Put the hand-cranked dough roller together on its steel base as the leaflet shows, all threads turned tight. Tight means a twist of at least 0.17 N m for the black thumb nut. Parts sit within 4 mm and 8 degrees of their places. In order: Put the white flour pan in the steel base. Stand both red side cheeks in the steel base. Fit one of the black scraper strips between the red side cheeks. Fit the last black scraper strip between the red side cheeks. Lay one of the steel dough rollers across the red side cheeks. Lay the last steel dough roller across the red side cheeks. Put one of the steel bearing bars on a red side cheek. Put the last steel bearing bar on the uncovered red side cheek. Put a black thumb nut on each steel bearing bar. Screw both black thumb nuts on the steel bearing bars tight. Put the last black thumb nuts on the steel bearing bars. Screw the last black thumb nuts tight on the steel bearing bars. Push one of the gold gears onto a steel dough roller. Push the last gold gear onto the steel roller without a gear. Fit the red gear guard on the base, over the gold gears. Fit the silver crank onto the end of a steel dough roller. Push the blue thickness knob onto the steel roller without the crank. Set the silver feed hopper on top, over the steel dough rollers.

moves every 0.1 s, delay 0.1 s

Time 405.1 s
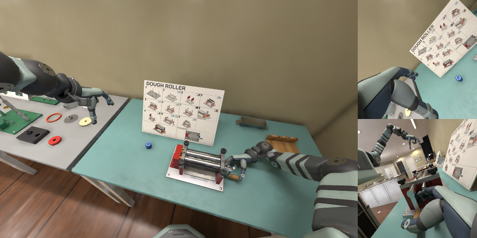C546 R557647307454528416412493546053t512506605i520573605m505569605r492534555e606590285 L432581335499600499484499401081t512509604i520412605m505412606r492466555e392530253

R489495513
R492493522
R500490525
R510489520
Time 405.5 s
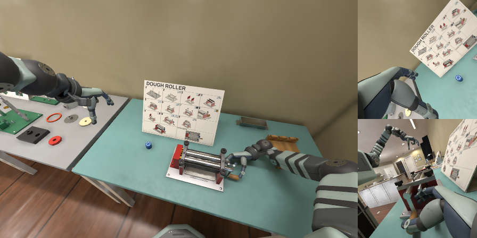C546 R559645312453528416412493547054t512506605i520572605m504573605r492534555e606593285 L432581335499600499484499401081t512509604i520412605m505412606r492466555e392530253

R513479512m500522495
R510462504m500517497
R500448501503498500500m501511499
R488439501507498502500m501504501
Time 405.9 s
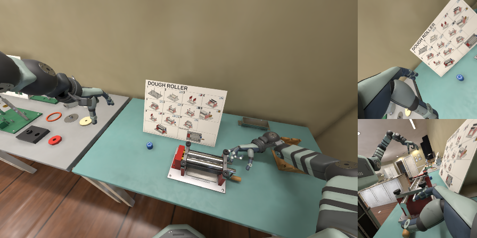C546 R565633314455529416411494546061t513506605i519573605m501587602r492534555e611587280 L433581334499600499484499401081t512509604i520412605m505412606r492466555e394530251

R470450506515497503500m505501502
R446468512525495504500m507501501
R435487516530495504500m503487502
R435495518531494504500m500485502
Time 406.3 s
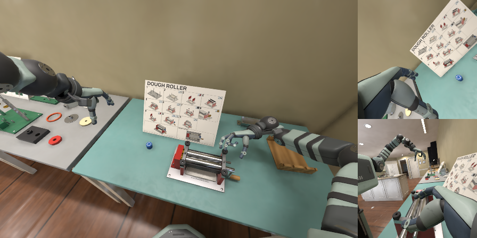C546 R547620321457552426410477537059t513506605i520573605m506584604r492534555e605571289 L433581335499600499484499401081t512509604i520412605m505412606r492466555e395530252

R437497517532493503500
R437496516532493502500
R436496515532492501500m500498500
R436497515531491499500
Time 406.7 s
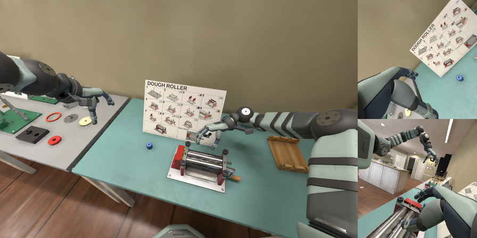C546 R521619329461578451408462512054t513506605i520573605m505573606r492534555e583556299 L433581334499600499484499401081t512509604i520412605m505412606r492466555e395530251

R435497516531490498500
R435497517531490497500
R436498516530489496500
R436498516530488494500
